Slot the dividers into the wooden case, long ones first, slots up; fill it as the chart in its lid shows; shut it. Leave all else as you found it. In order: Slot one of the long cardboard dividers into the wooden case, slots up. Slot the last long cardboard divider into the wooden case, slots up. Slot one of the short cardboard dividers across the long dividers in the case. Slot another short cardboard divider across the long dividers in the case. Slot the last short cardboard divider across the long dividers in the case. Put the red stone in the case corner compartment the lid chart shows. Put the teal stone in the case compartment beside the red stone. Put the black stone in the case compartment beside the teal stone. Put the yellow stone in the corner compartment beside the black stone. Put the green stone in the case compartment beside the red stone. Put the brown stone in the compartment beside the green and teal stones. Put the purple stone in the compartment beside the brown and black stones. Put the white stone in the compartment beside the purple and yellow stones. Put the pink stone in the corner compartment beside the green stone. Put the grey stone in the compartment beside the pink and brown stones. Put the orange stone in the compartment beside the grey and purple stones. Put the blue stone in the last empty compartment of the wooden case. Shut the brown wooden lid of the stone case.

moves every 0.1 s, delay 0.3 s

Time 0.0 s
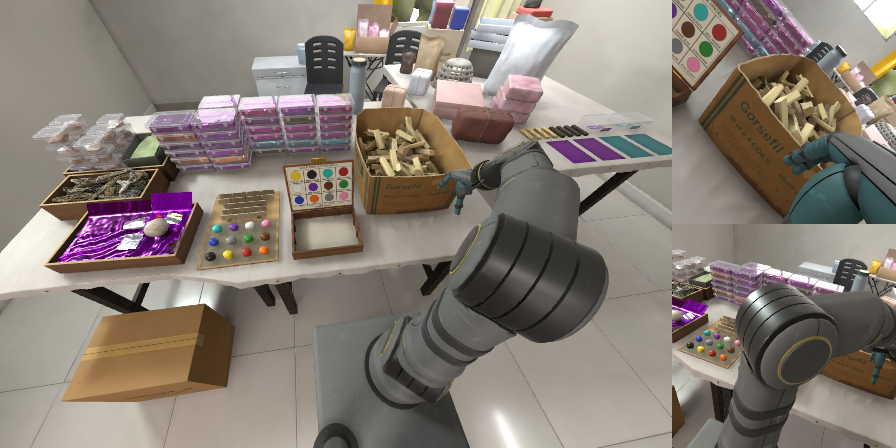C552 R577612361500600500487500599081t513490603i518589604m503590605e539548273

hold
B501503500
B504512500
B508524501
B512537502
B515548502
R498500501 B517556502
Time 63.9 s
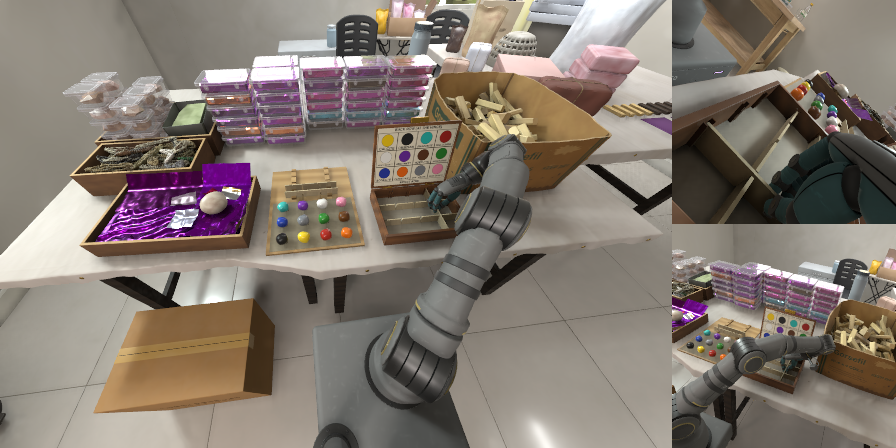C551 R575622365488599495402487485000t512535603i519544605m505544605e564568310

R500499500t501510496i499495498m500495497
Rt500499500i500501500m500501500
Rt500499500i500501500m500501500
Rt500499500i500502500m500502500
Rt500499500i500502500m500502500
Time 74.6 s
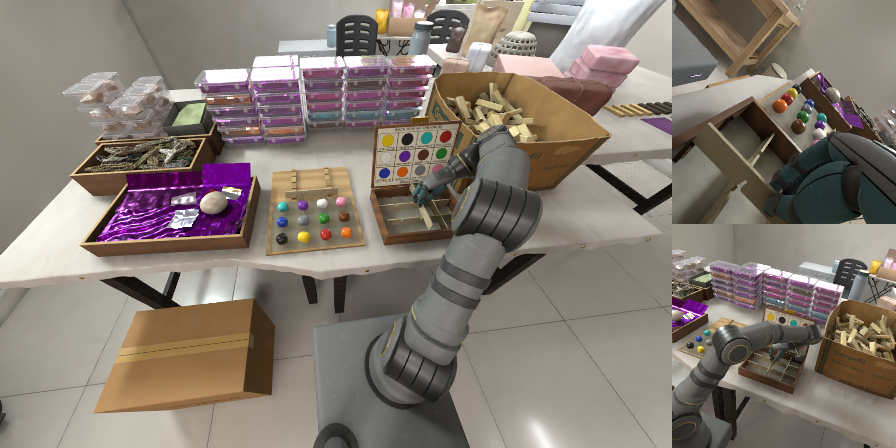C551 R562614363488599499402488488000t512536604i519545605m505545605e555557303

R500508500
hold
hold
hold
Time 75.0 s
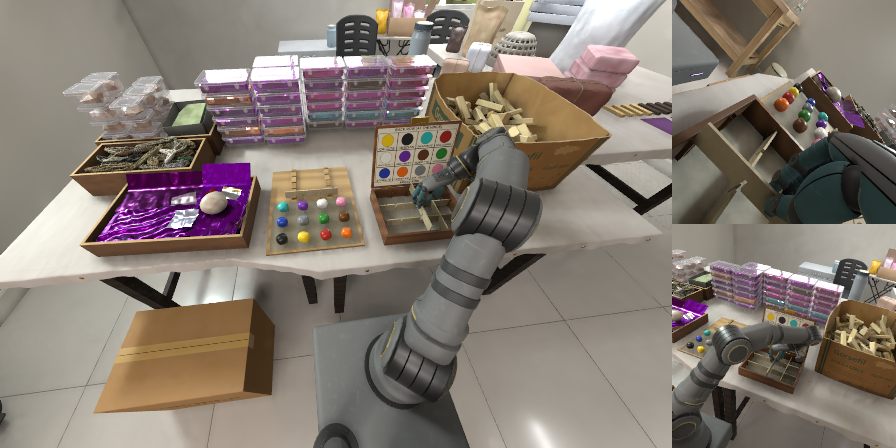C551 R562615363488599499401488488000t512536604i519545605m505545605e555558303

R500500500
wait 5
R500500500
R500501500
hold
R500501500
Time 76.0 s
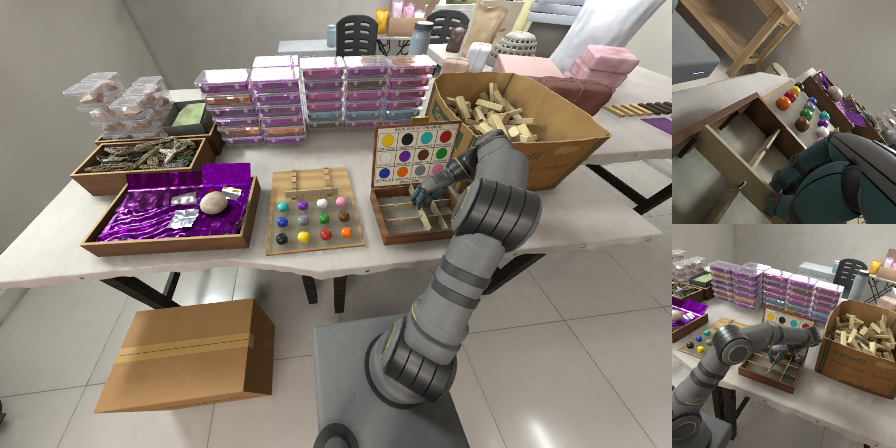C551 R562616363488599499402488488000t512536604i519545605m505545604e556558303

hold
hold
R500501500500500499500
R500503500
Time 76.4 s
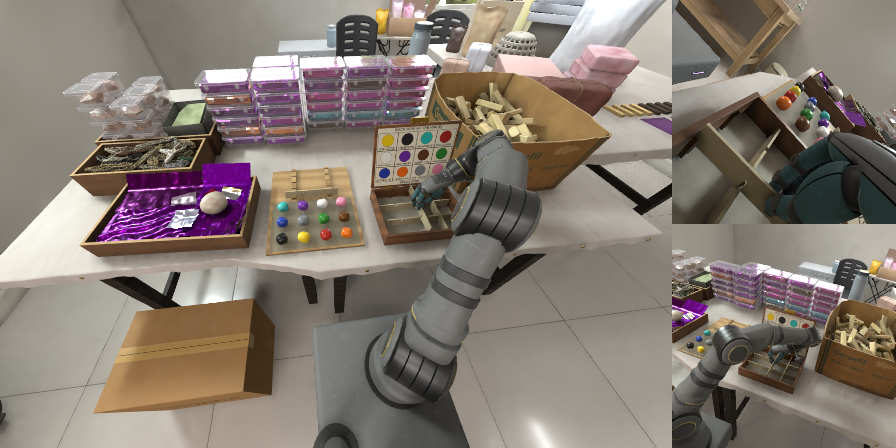C551 R562617363488599499402488488000t512536604i519545605m505545605e556558303

R500506500499500499500
R500507500
R500508500
R500508500
R500508500
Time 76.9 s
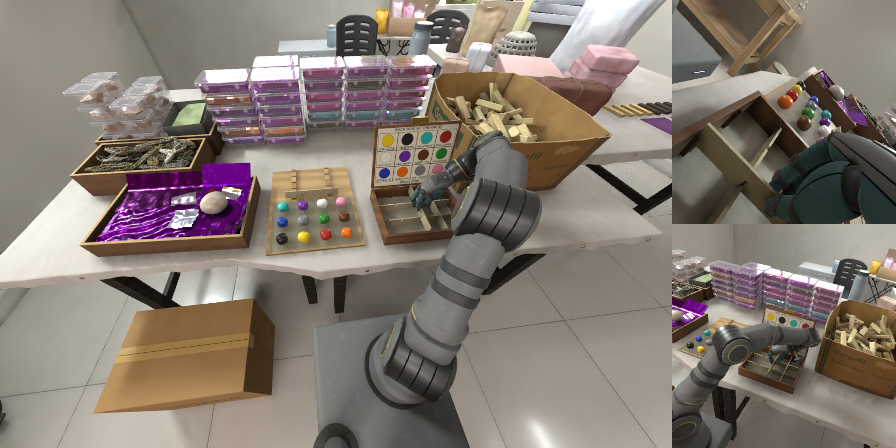C551 R562617363489599499401489488000t512536604i519545605m505545605e555558303

R500508501
R500508501
R500506500
R500503500500500499500
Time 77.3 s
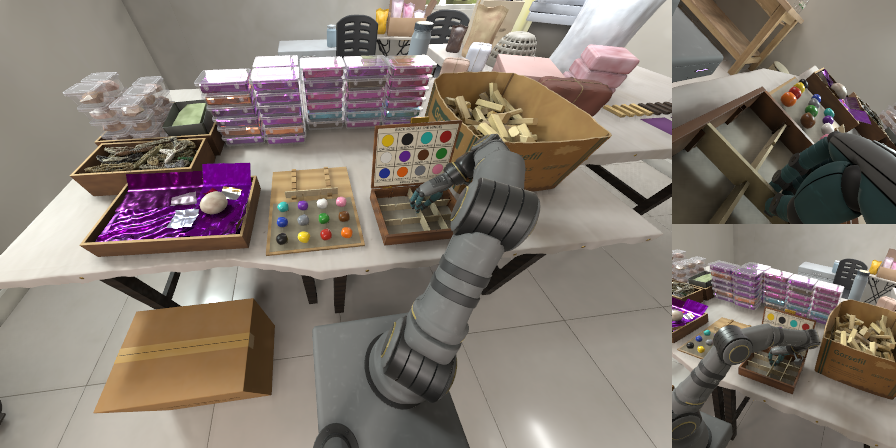C551 R562620363489599498401489488000t512536604i519545605m505545605e556558304

Rt506535477
hold
hold
R500500500t502521490i498488495m499489494
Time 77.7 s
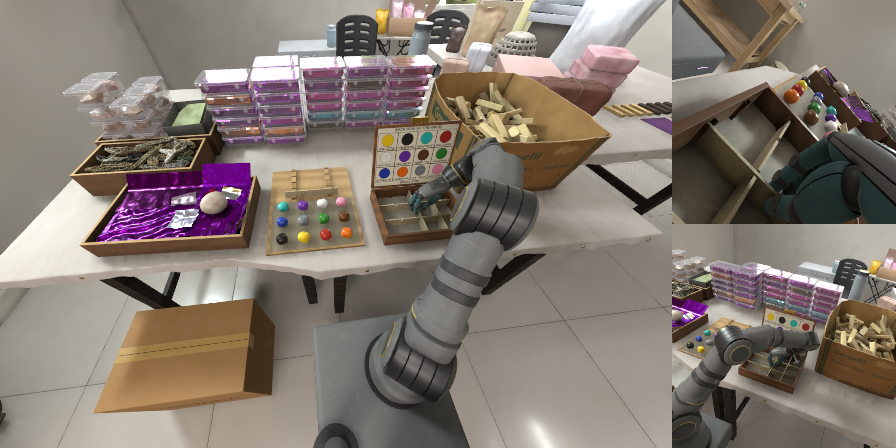C551 R562622363489599498401489488000t512536604i519545605m505545604e556559304

Rt500502500i500499500m500499500
Rt500499500i500501500m501501500
Rt500499500i499502500m501501500
Rt500499499i499502499m500502499
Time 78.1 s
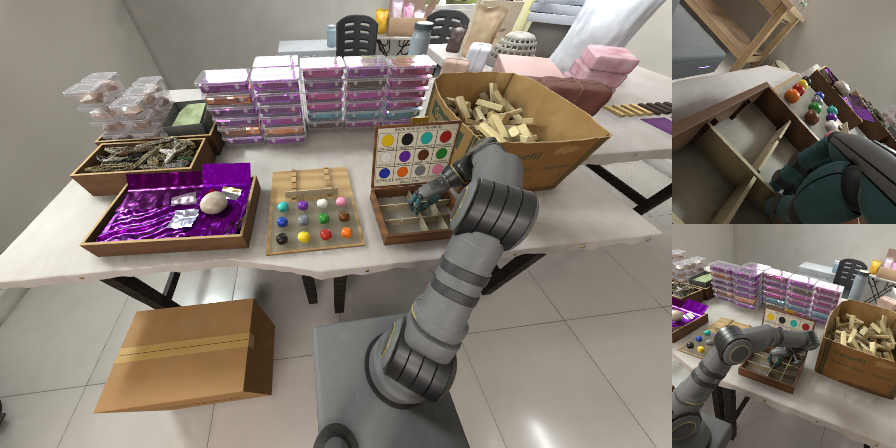C551 R562622363490599498401489488000t512536604i520545605m504546605e556558304

Rt500498499i499502499m500502499
Rt501494500i500505500m500505500
R500499500t501494500
Ri501502501m501502501
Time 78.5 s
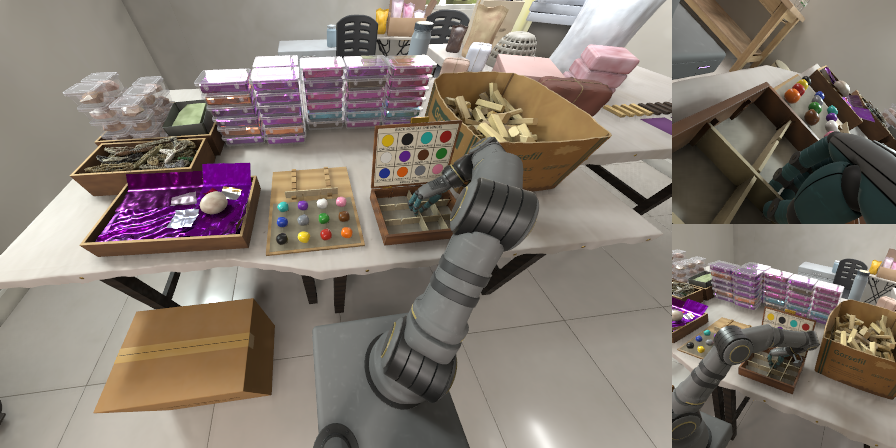C552 R564626360490599498401489488002t512533604i519548605m505548605e557562301

hold
R500499500
hold
R500499500
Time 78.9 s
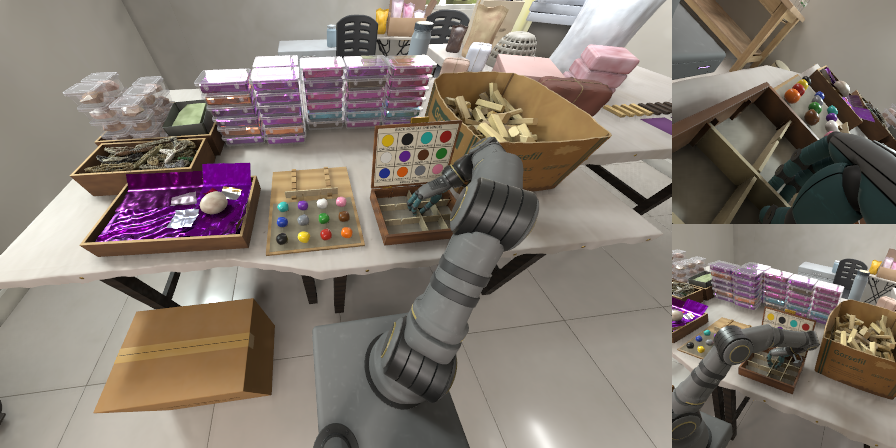C551 R562622363490599498401489488012t512528604i520552605m505552605e556558304

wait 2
R499491500
R499482500500501500500
R496469501500506500500
R491461502500513500500
R479464505500520500500
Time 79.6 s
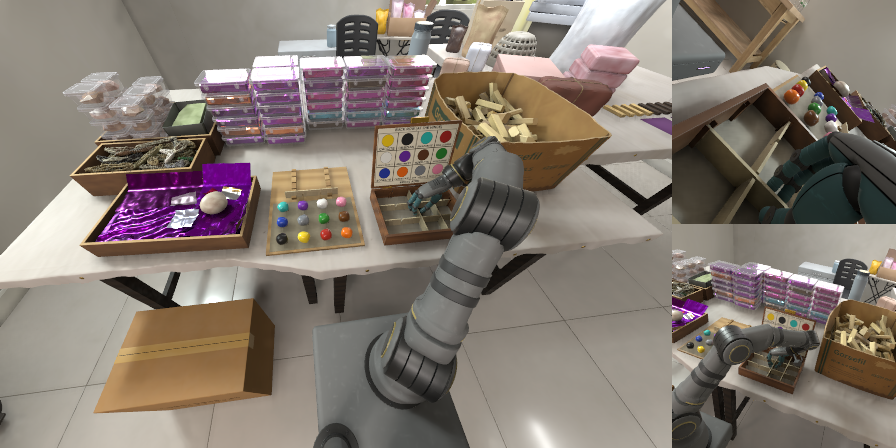C551 R562621363490599498401489488012t513527604i520552606m506552605e556558304

R467473508500524500500
R457485511500526501500
R451493512500526501500
R449498513500526501500
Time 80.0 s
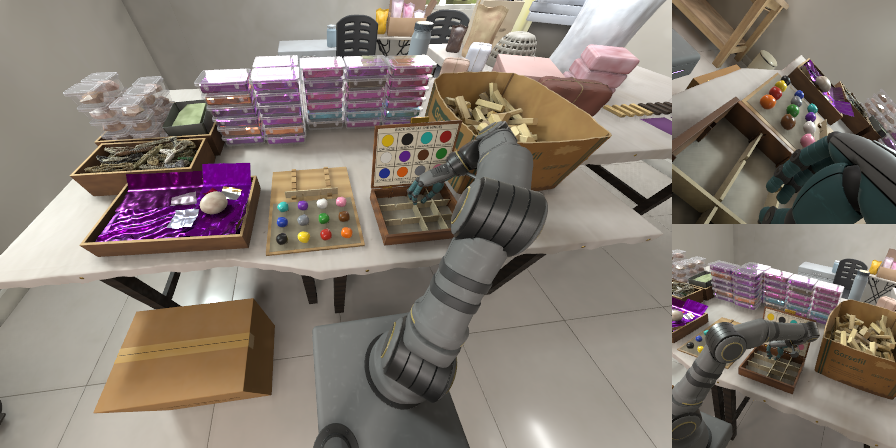C551 R558610364490599500401490501012t513527604i520552606m506552605e553555300

R448499513500526500500
R448500513500526500500
R448500513501527500500
R448500512501527501500
